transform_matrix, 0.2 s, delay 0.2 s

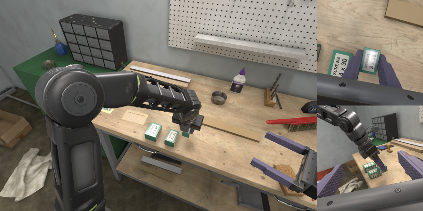R 424 -145 240, 32 95 -7, 95 -32 0, 110. L 536 100 78, 37 0 -93, 0 -100 0, 31. Camera 47 31 684, 66 28 -69, 39 -92 0
right matrix: 0.017 0.948 0.318 0.424 0.066 -0.318 0.946 -0.145 0.998 0.005 -0.068 0.240; gripper: 0.110
left matrix: 0.930 0.002 0.367 0.536 0.002 -1.000 0.002 0.100 0.367 -0.001 -0.930 0.078; gripper: 0.031

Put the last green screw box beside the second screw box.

right matrix: 0.017 0.948 0.319 0.424 0.068 -0.319 0.945 -0.146 0.998 0.006 -0.069 0.239
left matrix: 0.933 -0.007 0.360 0.508 -0.005 -1.000 -0.005 0.079 0.360 0.003 -0.933 0.031; gripper: 0.025
